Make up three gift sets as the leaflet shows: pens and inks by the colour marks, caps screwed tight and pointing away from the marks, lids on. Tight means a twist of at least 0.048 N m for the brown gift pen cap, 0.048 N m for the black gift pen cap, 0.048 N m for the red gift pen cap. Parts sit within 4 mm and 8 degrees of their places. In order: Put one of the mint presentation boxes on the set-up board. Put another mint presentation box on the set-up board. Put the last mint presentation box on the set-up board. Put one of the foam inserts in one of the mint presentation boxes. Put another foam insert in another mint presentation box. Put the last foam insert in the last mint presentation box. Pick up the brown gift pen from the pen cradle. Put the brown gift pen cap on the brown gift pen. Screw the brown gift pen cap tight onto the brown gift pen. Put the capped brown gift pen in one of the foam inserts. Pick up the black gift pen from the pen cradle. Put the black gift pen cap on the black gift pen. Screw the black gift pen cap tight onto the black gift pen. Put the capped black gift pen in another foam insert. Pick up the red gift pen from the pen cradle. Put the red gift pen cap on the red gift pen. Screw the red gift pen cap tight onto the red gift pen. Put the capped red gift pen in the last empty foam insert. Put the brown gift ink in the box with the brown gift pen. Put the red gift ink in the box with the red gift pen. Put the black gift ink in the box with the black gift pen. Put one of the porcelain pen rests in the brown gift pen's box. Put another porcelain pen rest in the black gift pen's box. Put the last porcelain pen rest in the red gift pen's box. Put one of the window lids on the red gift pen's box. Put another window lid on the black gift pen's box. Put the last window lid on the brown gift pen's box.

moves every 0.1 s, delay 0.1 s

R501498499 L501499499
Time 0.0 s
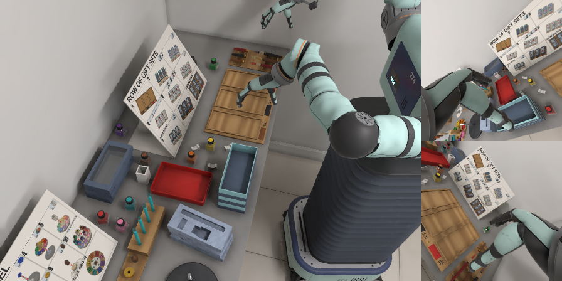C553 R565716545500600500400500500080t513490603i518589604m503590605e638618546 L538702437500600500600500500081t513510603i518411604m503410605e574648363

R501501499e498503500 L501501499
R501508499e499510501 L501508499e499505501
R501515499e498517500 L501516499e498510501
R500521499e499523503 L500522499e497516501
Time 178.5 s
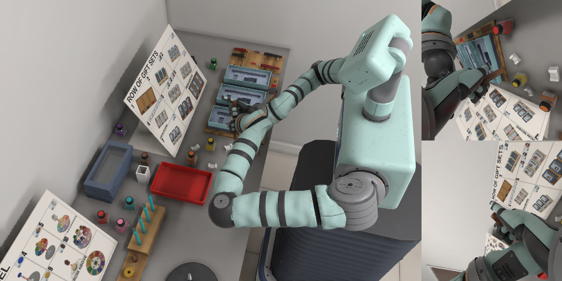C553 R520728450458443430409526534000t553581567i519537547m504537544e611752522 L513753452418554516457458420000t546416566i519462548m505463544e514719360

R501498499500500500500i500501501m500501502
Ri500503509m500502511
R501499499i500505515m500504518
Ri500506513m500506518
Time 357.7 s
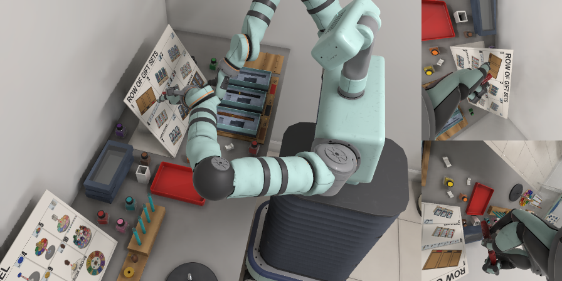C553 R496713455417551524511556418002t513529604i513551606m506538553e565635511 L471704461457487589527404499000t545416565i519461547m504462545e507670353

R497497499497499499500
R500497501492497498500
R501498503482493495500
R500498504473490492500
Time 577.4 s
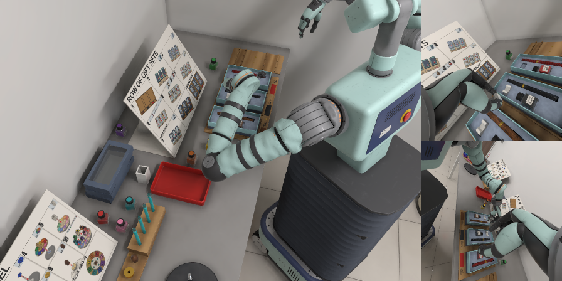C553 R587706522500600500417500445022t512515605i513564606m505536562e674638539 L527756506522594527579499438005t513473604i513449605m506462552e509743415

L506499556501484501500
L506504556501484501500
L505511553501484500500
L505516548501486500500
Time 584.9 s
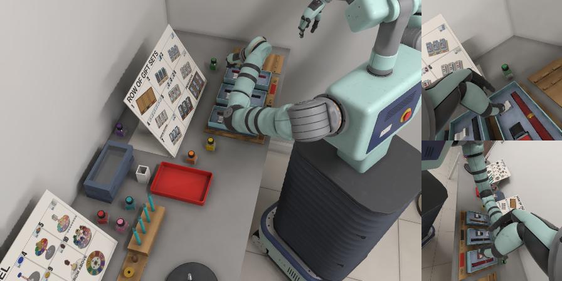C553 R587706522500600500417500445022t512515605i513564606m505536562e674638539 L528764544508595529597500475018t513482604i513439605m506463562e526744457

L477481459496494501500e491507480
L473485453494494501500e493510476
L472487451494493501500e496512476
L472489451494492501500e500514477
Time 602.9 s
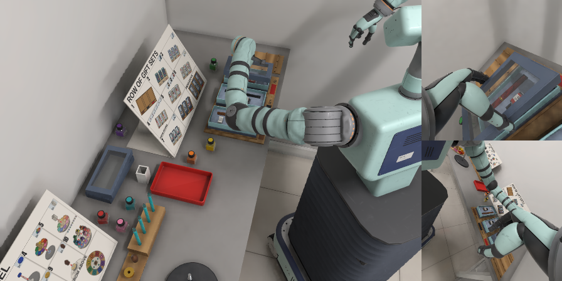C553 R628706507500600500404500474022t512515605i513564606m505536562e716638497 L543767545500600500474501403081t513512602i518408603m503410605e527737451

L501504497505501501500
L501504497504500501500
L501503497502500500500
L501503498
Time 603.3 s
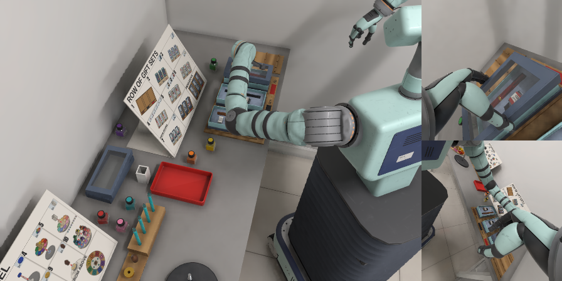C553 R628706507500600500404500474022t512515605i513564606m505536562e716638497 L543769545500600506473506404081t513512602i518408603m503410605e527740448

L501502499
L500501500
L500501500
L500500500
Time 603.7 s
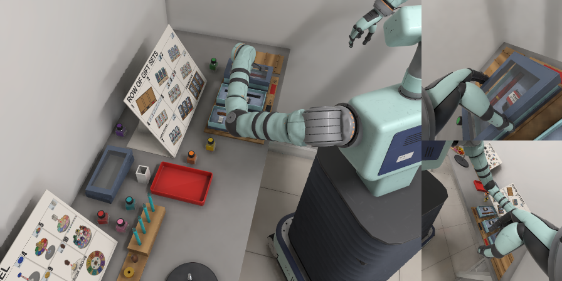C553 R628706507500600500404500474022t512515605i513564606m505536562e716638497 L543771545500600506473506404081t513512602i518408603m503410605e527740448

L500499501
L500498501
L500499501
L500500500
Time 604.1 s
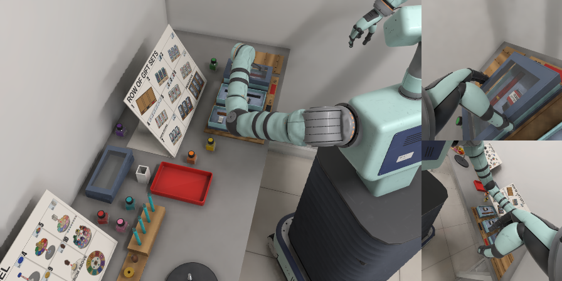C553 R628706507500600500404500474022t512515605i513564606m505536562e716638497 L543771545500600506473506404081t513512602i518408603m503410605e528740449

L500501500499500500500
L500502499
L500502499498500499500
L501502500497500499500
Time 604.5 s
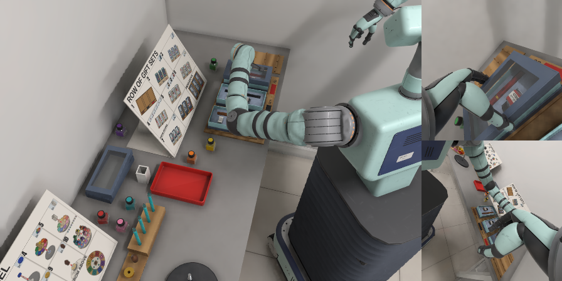C553 R628706507500600500404500474022t512515605i513564606m505536562e716638497 L542772546500600505473505404081t513512602i518408603m503410605e528740449

L501502500497500500500
L500501499497500500500
hold
hold
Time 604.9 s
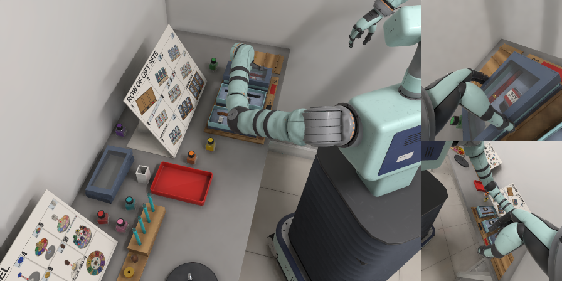C553 R628706507500600500404500474022t512515605i513564606m505536562e716638497 L542774546501600500473501404081t513512603i518408603m503410605e529739451

hold
hold
Lt499488503m501505501
hold
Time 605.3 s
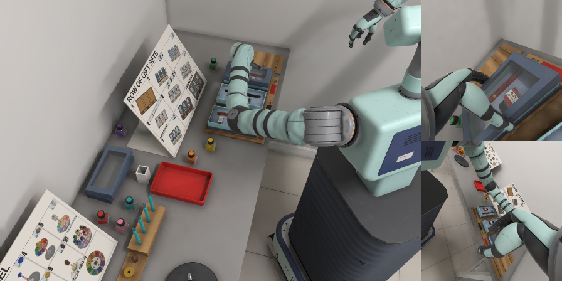C553 R628706507500600500404500474022t512515605i513564606m505536562e716638497 L542774546501600500473501404081t513512603i518408603m503410605e529739451

L501500499
L501503499
L501505499
L500506499
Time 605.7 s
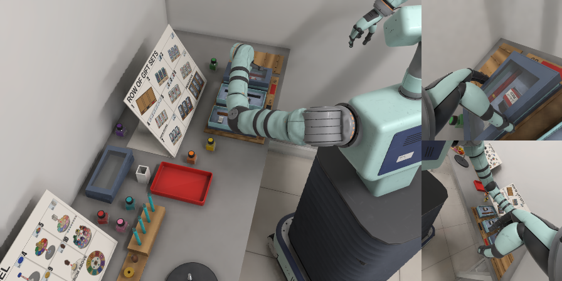C553 R628706507500600500404500474022t512515605i513564606m505536562e716638497 L542775546501600500473501404081t513512602i518408603m504410605e529740451

L500505499
L501503499
L501501499
L500500499t500489503i499507503
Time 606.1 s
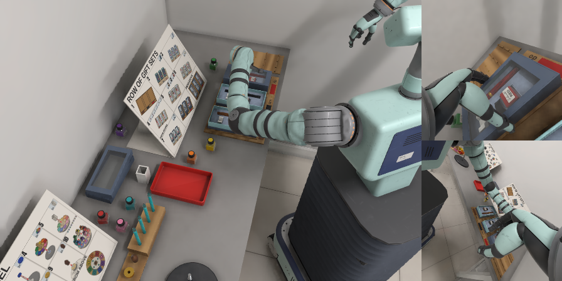C553 R628706507500600500404500474022t512515605i513564606m505536562e716638497 L542778546501600500473501404081t513513602i518408603m504410605e530740451

Lt500495501i500503501m500502500
Lt500501500i500501500m500499500
Lt500501499i500500499m500499499
Lt500502499i500499499m500498499
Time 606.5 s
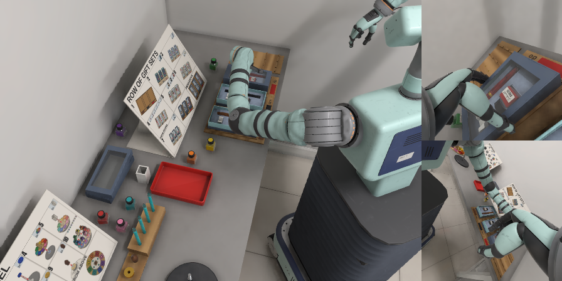C553 R628706507500600500404500473022t512515605i513564606m505536562e716638497 L542778546501600500473501404081t513514602i518407602m504409605e530741451

Lt500502499i500498499m500498499
Lt500504498i500496498m500496498
Lt500504498i500496498m500495497
Li500498498
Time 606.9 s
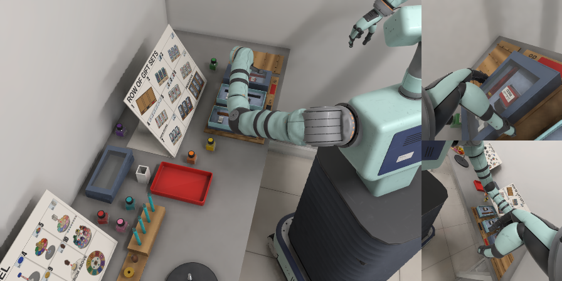C553 R628706507500600500404500474022t512515605i513564606m505536562e716638497 L542778546501600500473500404081t513518600i518404600m504405603e530741451

Lt500501499i500499499
hold
hold
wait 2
L501496499
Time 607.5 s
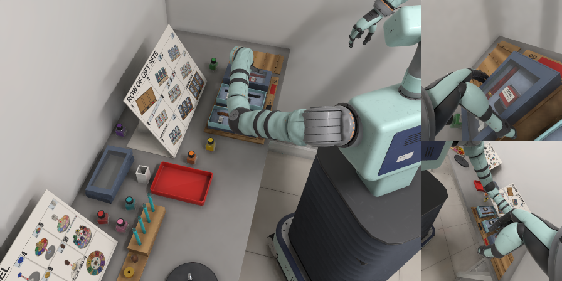C553 R628706507500600500404500474022t512515605i513564606m505536562e716638497 L542778546501600500473501404081t513519599i518403599m504403601e530741451

L501491499
L500482498
L498474494501499500500t500502499i500499499m500498499
L493469484505495499500e487499484
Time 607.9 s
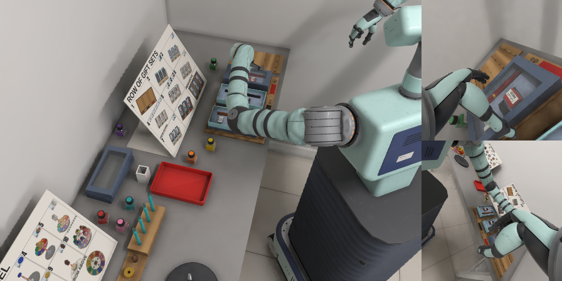C553 R628706507500600500404500474022t512515605i513564606m505536562e716638497 L542773545501600501473501404081t513519599i518403599m504403601e529739451

L487469473508490498500e482505468
L481474462511486498500e480508453
L477479453514484499500e483511441
L476482450515483499500e490512436
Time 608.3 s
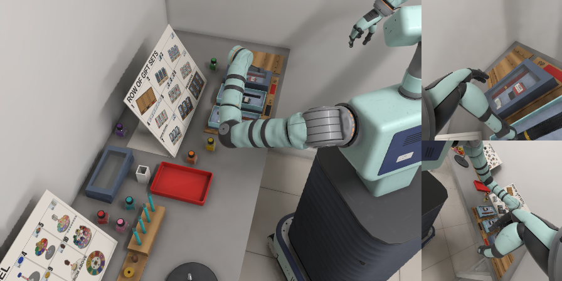C553 R628706507500600500404500473022t512515605i513564606m505536562e716638497 L534760530501598518493518402081t513520598i518402598m504401600e519742430

L476485450515483500500e497513437
L477487450515483501500e505514438
L477489451514482502500e514517441
L477490452514482504500e524519444
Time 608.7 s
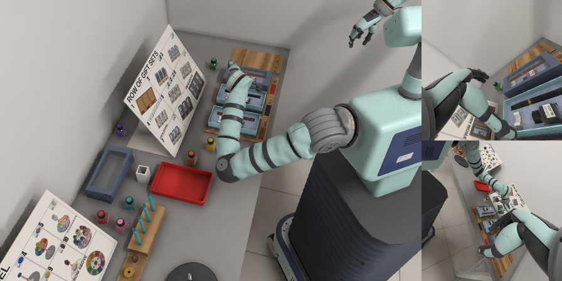C553 R628706507500600500404500473022t512515605i513564606m505536562e716638497 L523754509493592540518540410081t513520598i518402598m504401600e521748402

L477492452514482505500e532521447
L478494453514482506500e539522453
L480497456512484506500e542521460
L484499466509487505500e536516473
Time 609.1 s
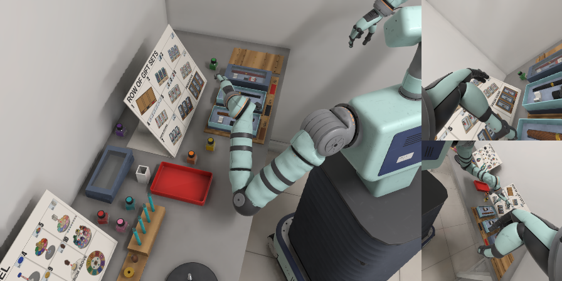C553 R628706507500600500404500473022t512515605i513564606m505536562e716638497 L514751492477582553534557425081t513520598i518402598m504401600e532754385

L490500479506491504500
L495500490
hold
hold
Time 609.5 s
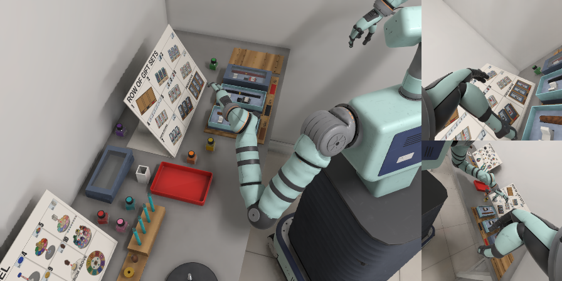C553 R628706507500600500404500473022t512515605i513564606m505536562e716638497 L509751485468577555538564433081t513520598i518402598m504401600e542759376

hold
B499501500
B493506500
B482514500
B471523500
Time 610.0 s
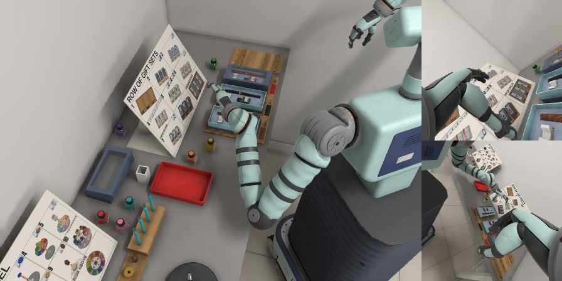C553 R627706506500600499404499474022t512515605i513564606m505536562e715638495 L509751483468577555538564433081t513520598i518402598m504401600e542759375

B463530500
B460534500
B461533500
B466528500
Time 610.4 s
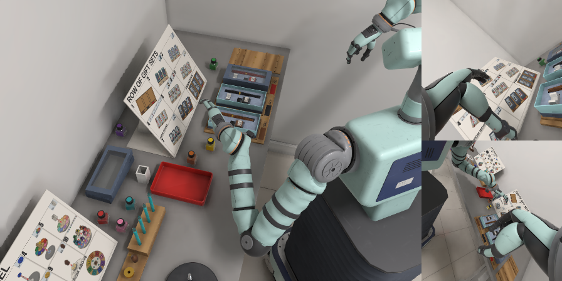C553 R620705483500600500404500473022t512515605i513564606m505536562e709638476 L501751461468577556538564434081t513520598i518402598m504401600e536759356

B475520501
B488510501
hold
L502499505
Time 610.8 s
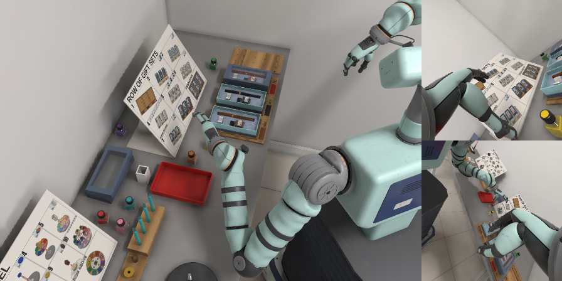C553 R616705472500600500404500473022t512515605i513564606m505536562e704639464 L497751450468577556538564434081t513520598i518402598m504401600e531759344

hold
hold
hold
hold
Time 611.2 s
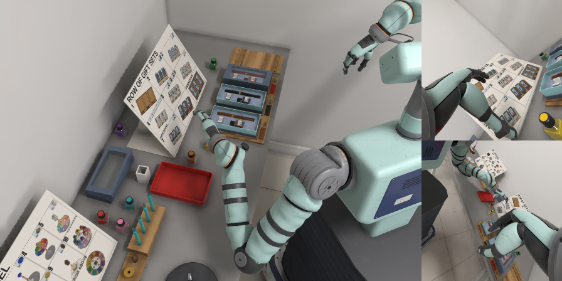C553 R616706474500600500404500473022t512515605i513564606m505536562e704638464 L497751451468577555538564433081t513520598i518402598m504401600e531759343

hold
hold
L499500498498497500500
L495502492496494499500
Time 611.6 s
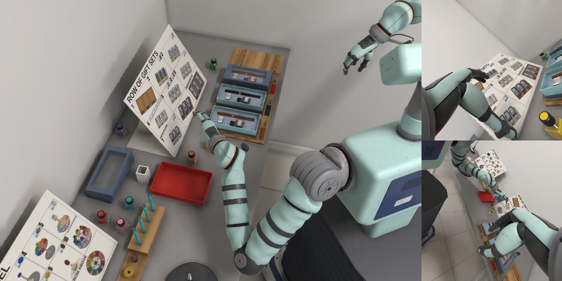C553 R616706474500600500404500473022t512515605i513564606m505536562e704638464 L497751451467577555539564433081t513520598i518402598m504401600e531759343

L488504487493489498500
L480507484489485497500
L471510483487483496500
L463510483486482495500
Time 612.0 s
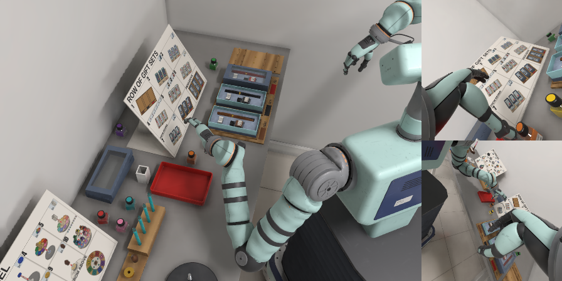C553 R616706474500600500404500473022t512515605i513564606m505536562e704638464 L490755445462584538553553434081t513520598i518402598m504401600e532761346

L456510483485481494500
L451510483486482494500
L447510485487483494500
L445509487487483493500e474488528
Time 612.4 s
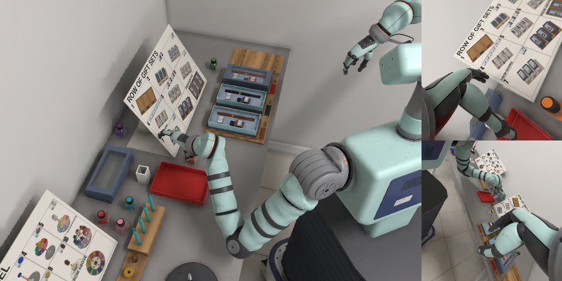C553 R616706474500600500404500473022t512515605i513564606m505536562e704638464 L470760437464593510574535442081t513520598i518402598m504401600e526760355

L444508488488484493500
L443507490489486493500
L442507491490487493500
L442507492491487493500
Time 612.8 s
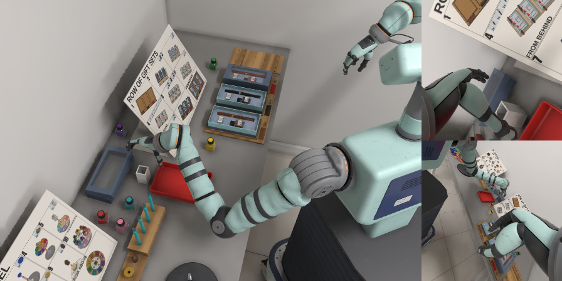C553 R616706474500600500404500473022t512515605i513564606m505536562e704638464 L445765432476596486588515456081t513520598i518402598m504401600e515754368

L444506494493489494500
L449504495494491495500
L462502495495493497500
L476500496497495499500
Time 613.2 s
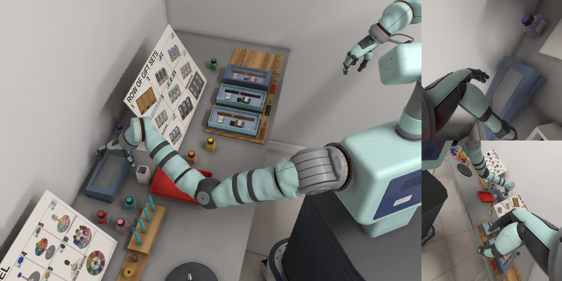C553 R616706474500600500404500473022t512515605i513564606m505536562e704638464 L422769430490596472595501469081t513520598i518402598m504401600e504741384

L489498498499498500500
hold
hold
L501498499
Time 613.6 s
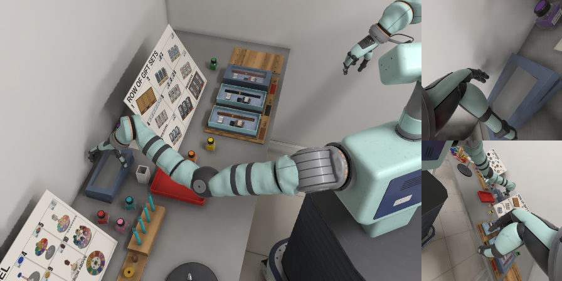C553 R616706474500600500404500473022t512515605i513564606m505536562e704638464 L418769429491595470596500472081t513520598i518402598m504401600e501734389

hold
L500501499500499500500
L500504498500498500500
L500508498500497500500
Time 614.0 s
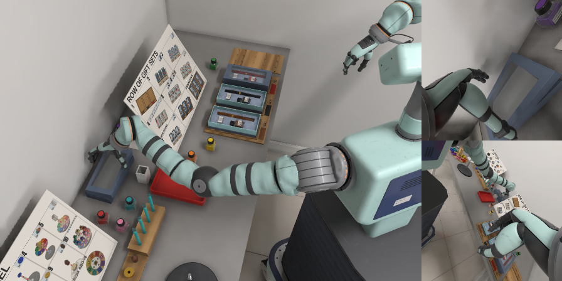C553 R616706474500600500404500473022t512515605i513564606m505536562e704638464 L417771429492595470596500473081t513520598i518402598m504401600e501734390

L500512497500496501500
L500513498
L500511499
L501506499500500500500
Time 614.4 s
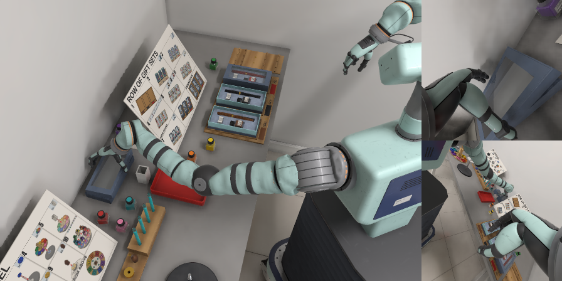C553 R616706474500600500404500473022t512515605i513564606m505536562e704638464 L416777428492595470597500477081t513520598i518402598m504401600e502735391

L502502499
hold
hold
Lt500497502i500501501m500504502
Lt500491505i500506504m500509505
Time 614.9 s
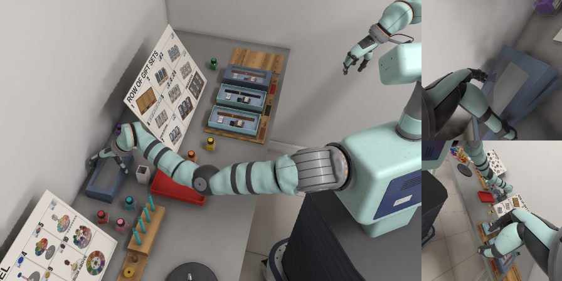C553 R616706474500600500404500473022t512515605i513564606m505536562e704638464 L417778428493595470597500477081t513520598i518402598m504401600e502735391

L501498500t500488506i500510506m500513505
Lt500492504i500511506m500512503
Lt500497501i500500499m500501500
Lt500491503i500504501
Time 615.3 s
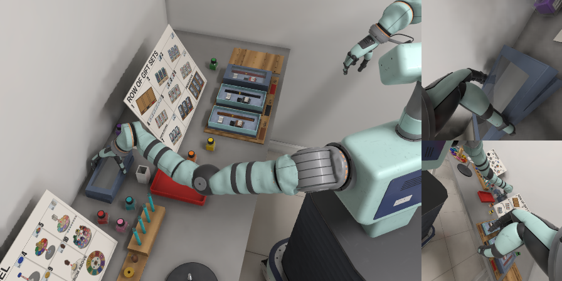C553 R616706474500600500404500473022t512515605i513564606m505536562e704638464 L416778428492595470597500477081t513515601i518406602m504410605e502735391

Lt500484505i500507502
Lt500481505i500510503m500503501
Li500510503
Li500510503
Lt501486504i500509502
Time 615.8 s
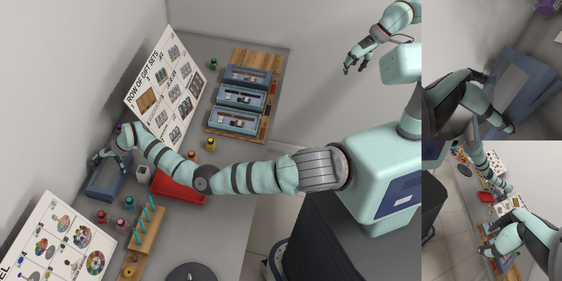C553 R616706474500600500404500473022t512515605i513564606m505536562e704638464 L417777429492595470597501477081t513513602i517405602m504410605e502735391

hold
hold
L502497498t500485504
L504491498500501499500
L508478497500504499500
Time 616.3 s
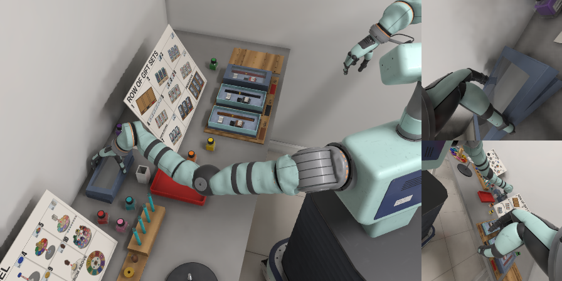C553 R616706474500600500404500473022t512515605i513564606m505536562e704638464 L417777428492595470597501477081t513513602i517406602m504410605e502735391

L514465495500508499500i501506502m499504501
L521455494500511500500t500489502i500505501m500504501e500504475
L527450493500513500500t500490501i500505501m500506500
L520466494500509499500t500506498i500498499m500502499
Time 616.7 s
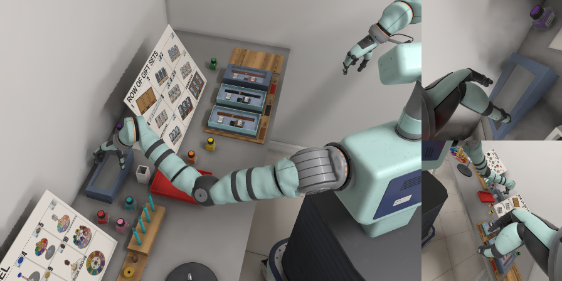C553 R616706474500600500404500473022t512515605i513564606m505536562e704638464 L423761427488595472593501464069t513498606i517419606m504414606e502738379

L508488497499503499500t500505499m500499500
Lt500509499i501496499m500499500
L501499500500500500500t500506499i501495498m500499500
L500500500502499500500t500509498i501490497m500495500
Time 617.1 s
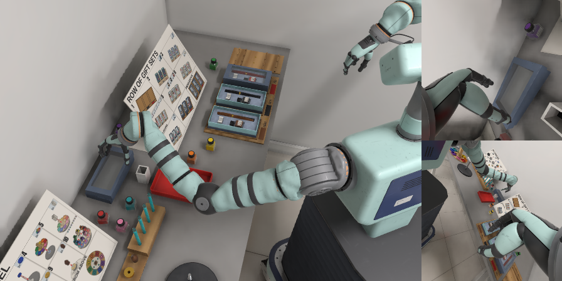C553 R616706474500600500404500473022t512515605i513564606m505536562e704638464 L427756426487595472591500459073t513503605i517420607m504415605e502738378

L497503499504498499500t500514494i500483493m500489496
L493508499507496497500t499514493i500483492m500487494
L488514500511494496500t500510495i500489494
L485518501513492495500i500493495
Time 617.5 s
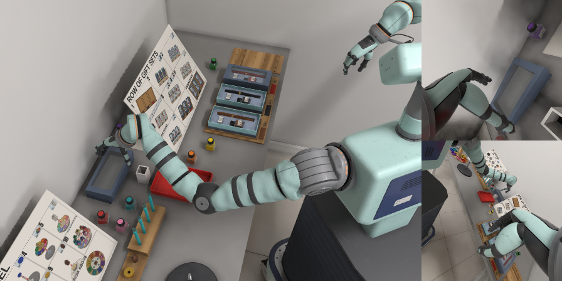C553 R616706474500600500404500473022t512515605i513564606m505536562e704638464 L425759426490597477592501462081t513515601i518408603m504406602e502738379

L484520500514492495500i500496497m500498499
L487516500512494497500i500497497
L492509499509495498500i500497497
L497504499505497499500i500497497
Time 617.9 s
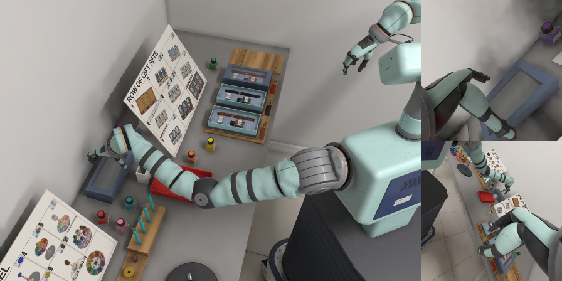C553 R616706474500600500404500473022t512515605i513564606m505536562e704638464 L418768427499600495596500472081t513520598i518404601m503401599e502737382

Li500497497
Li500497497
Li500497497
Li500497497
Li501497497
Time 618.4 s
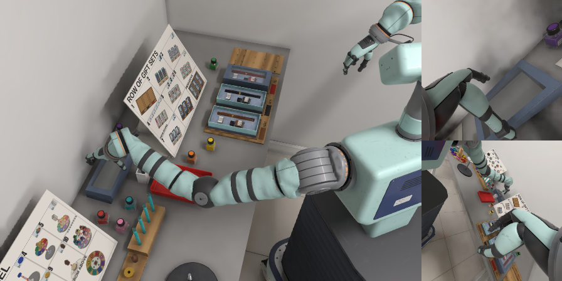C553 R616706474500600500404500473022t512515605i513564606m505536562e704638464 L417769427500600500597500475081t513520598i517404601m503401599e501736382

Li501497497
L502497500i501497497
Li500497497
Li500497497
Li500497497
Li500497497
Li500497497
L501501499i500497497
L501505500i500497497
L501509500i500497497
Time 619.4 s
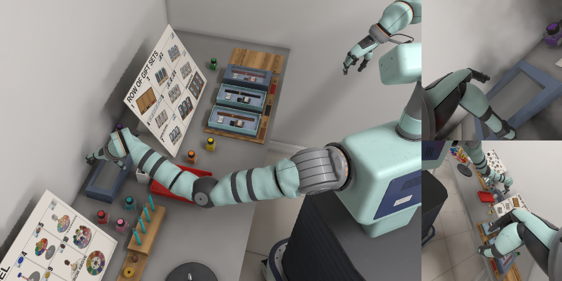C553 R616706474500600500404500473022t512515605i513564606m505536562e704638464 L417770427500600500597500475081t513520598i517404601m503401599e502737382

L501512500i500497497
L501513499500500501500i500497497
L502510499i501497497
L502506499i501497497
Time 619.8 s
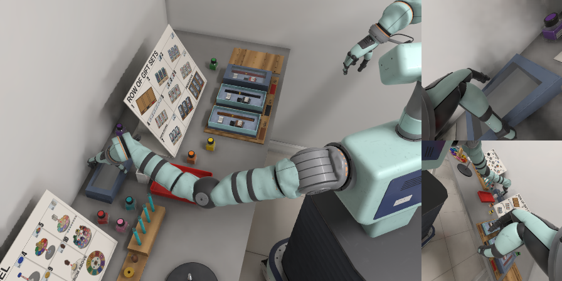C553 R616706474500600500404500473022t512515605i513564606m505536562e704638464 L417776427500600500597500474081t513520598i517404601m503401599e502738383

L502502499i501497497
Li500497497
Li500496496
Lt500496502i500504502m500502502
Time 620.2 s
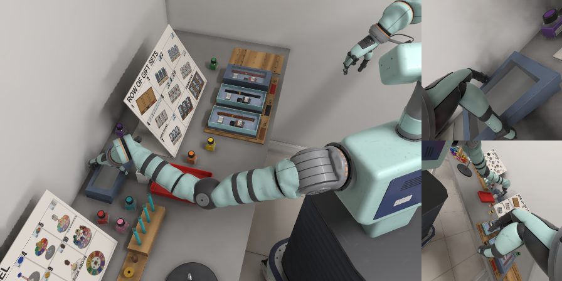C553 R616706474500600500404500473022t512515605i513564606m505536562e704638464 L417778427500600500597500475081t513520598i518403601m503401599e503739382

Lt500490505i500507503m500508505
Lt500488506i500504502m500512506
Lt500490504m500512504
Lt500497500i500505502m500499499
